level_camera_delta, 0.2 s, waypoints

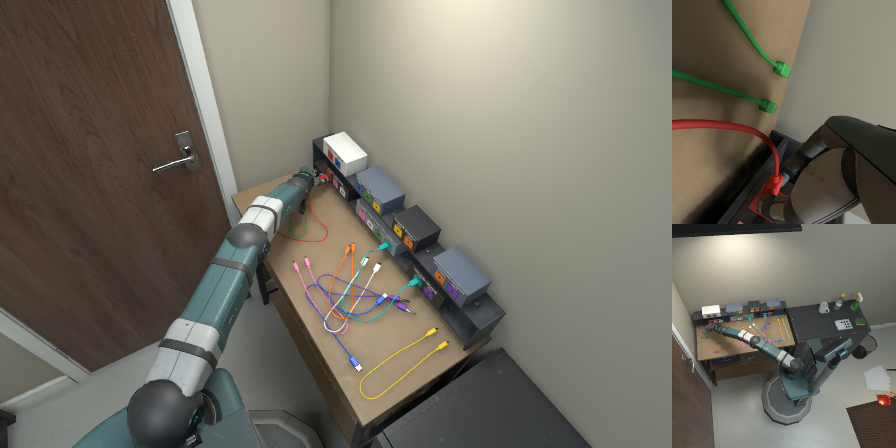R -22 914 1003, 73 46 51, -60 8 79, 7, tips 19 31 124, 16 60 125, 7 45 62. Base. Camera 977, 2 76 65, 100 -3 0

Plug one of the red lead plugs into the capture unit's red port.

R504500502500500500493t499513496i502488496m500500501 B500500500
